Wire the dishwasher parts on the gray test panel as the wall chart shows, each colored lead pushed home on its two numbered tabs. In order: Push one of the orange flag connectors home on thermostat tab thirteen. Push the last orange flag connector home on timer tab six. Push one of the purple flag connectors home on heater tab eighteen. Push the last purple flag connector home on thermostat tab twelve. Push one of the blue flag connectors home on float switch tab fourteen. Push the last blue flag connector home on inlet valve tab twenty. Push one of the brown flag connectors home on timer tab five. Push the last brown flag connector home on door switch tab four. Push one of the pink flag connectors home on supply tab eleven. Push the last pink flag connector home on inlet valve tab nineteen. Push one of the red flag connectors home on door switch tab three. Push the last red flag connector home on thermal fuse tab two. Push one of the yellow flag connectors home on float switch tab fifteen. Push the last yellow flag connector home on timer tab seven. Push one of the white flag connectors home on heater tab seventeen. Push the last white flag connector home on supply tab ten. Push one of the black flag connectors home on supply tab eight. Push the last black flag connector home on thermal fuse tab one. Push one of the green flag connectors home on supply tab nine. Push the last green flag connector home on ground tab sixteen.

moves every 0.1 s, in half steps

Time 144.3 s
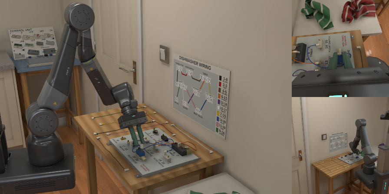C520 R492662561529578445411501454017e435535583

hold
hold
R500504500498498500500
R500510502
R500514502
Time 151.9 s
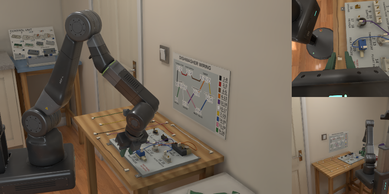C520 R478664546477585547589500545026e445539550

R487504491510568505500
R487504491512568501500
R489506493512568499500
R489506491512568499500
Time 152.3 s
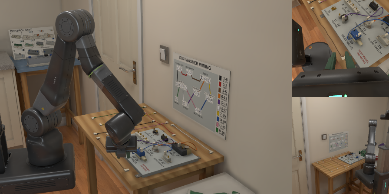C520 R476666544500581559600500501026e440538542

R489506493512568499500
R489506493512566497500
R489508491510566495500
R489508491509568493500
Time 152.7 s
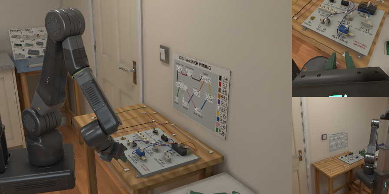C520 R474667542532575558587500451026e432536537

R489508493509568493500
R491508493507564493500
R496516496505554493500
R502524500503542494500
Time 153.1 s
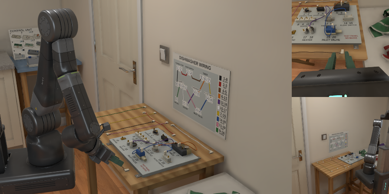C520 R472670541560570540556500417026e428536532

R508530503502522496500
R510530505500508498500
R508518505
hold
